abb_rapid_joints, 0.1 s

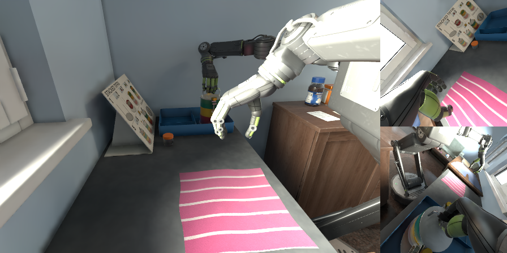R joints 97 43 -110 32 137 -106 -119, 520 -410 185, 0 0 -100, -35 94 0, 0, tips 16 46 122, 20 54 125, 5 46 122, -12 47 121, -30 53 109. L joints 111 52 -102 132 67 -76 79, 422 150 226, -1 1 -100, -100 9 1, 42, tips 15 -18 124, 21 -75 125, 4 -75 125, -13 -75 121, -28 -77 109. Torso joints 353. Base. Camera 456 565 420, 17 -90 -41, -98 -18 -1
T_ROB_R: MoveAbsJ [97.3,42.8,-109.9,32.2,137.2,-105.9,-119.1], vmax, fine, tool0;
T_ROB_R: g_MoveTo 0.0;
T_ROB_R: Set_thumb [15.7,45.8,122.1];
T_ROB_R: Set_index [20.1,53.8,125.2];
T_ROB_R: Set_middle [4.9,46.3,122.0];
T_ROB_R: Set_ring [-11.8,46.9,120.9];
T_ROB_R: Set_little [-29.7,53.3,109.0];
T_ROB_L: MoveAbsJ [111.4,51.9,-102.2,132.1,66.7,-76.1,79.3], vmax, fine, tool0;
T_ROB_L: g_MoveTo 41.7;
T_ROB_L: Set_thumb [15.0,-18.4,124.4];
T_ROB_L: Set_index [20.8,-75.1,125.3];
T_ROB_L: Set_middle [4.1,-75.1,125.0];
T_ROB_L: Set_ring [-12.6,-75.3,121.2];
T_ROB_L: Set_little [-28.0,-77.3,109.0];
Set_torso [352.9];
Set_base [0.0,0.0,0.0];

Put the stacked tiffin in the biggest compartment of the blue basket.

T_ROB_R: MoveAbsJ [97.9,43.2,-109.8,32.9,137.3,-106.0,-118.7], vmax, fine, tool0;
T_ROB_R: Set_thumb [19.7,77.3,102.1];
T_ROB_R: Set_index [18.9,30.3,113.8];
T_ROB_R: Set_middle [5.0,41.9,119.5];
T_ROB_R: Set_ring [-11.2,43.6,119.3];
T_ROB_R: Set_little [-27.3,52.0,108.8];
T_ROB_L: MoveAbsJ [111.4,52.1,-102.2,132.3,66.6,-76.1,79.4], vmax, fine, tool0;
T_ROB_L: g_MoveTo 41.8;
T_ROB_L: Set_thumb [15.1,-17.8,124.5];
T_ROB_L: Set_index [20.7,-74.9,125.3];
T_ROB_L: Set_middle [4.3,-75.6,125.0];
T_ROB_L: Set_little [-28.0,-77.5,109.0];
